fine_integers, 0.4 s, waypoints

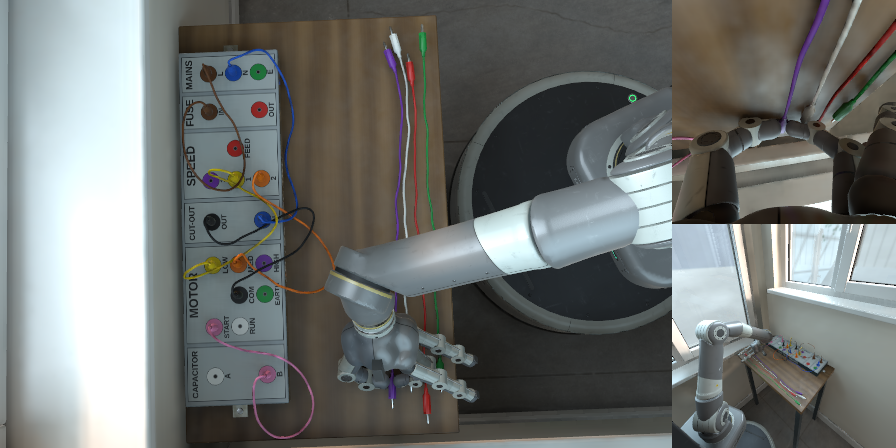R 590 127 9, 7 57 -82, -91 37 18, 5, tips 0 -16 158, 30 122 160, 0 12 160, -30 121 161. Base. Camera 614 12 1373, -4 -11 -99, -90 43 -1
59043,12651,906,-14336,22563,6530,464,0,-1567,15753,3034,12159,15982,0,1226,15999,-3034,12066,16054,0,0,0

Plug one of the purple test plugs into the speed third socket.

59064,12664,3508,-14328,22568,6535,31,0,-973,15420,3034,10815,16996,0,208,15494,-3034,10844,16920,1,1,1
